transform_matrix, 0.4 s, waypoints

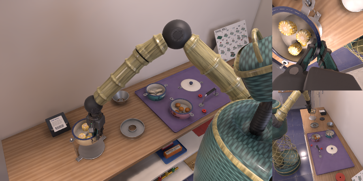R 656 281 170, 8 3 -100, -91 -41 -8, 11. Base. Camera -46 583 1087, 59 -49 -65, -65 -76 -3
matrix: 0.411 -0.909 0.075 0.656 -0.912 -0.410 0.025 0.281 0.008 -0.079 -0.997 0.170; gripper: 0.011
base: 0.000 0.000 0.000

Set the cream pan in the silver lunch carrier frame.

matrix: 0.411 -0.908 0.082 0.655 -0.912 -0.410 0.028 0.280 0.008 -0.086 -0.996 0.115; gripper: 0.000
